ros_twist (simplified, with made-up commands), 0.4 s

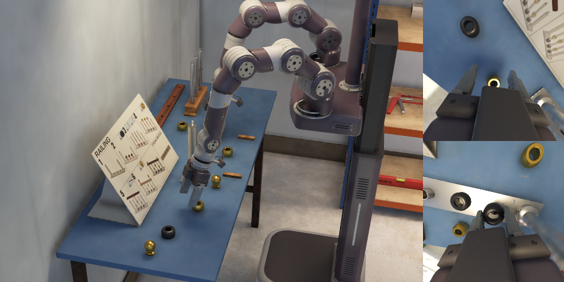R 465 -19 63, 19 8 -98, 38 -92 0, 45. L 431 456 76, 27 19 -94, 58 -81 0, 70. Base. Camera -27 2129 1415, 19 -82 -54, -97 -23 1

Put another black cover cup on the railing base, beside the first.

right_twist: {linear: {x: 0.000, y: 0.000, z: 0.000}, angular: {x: 0.00, y: 0.00, z: 0.00}}
right_gripper: {position: 0.035}
left_twist: {linear: {x: 0.040, y: 0.208, z: -0.020}, angular: {x: 0.09, y: -0.14, z: 0.28}}
left_gripper: {position: 0.070}
cmd_vel: {linear: {x: 0.000, y: 0.000}, angular: {z: 0.000}}
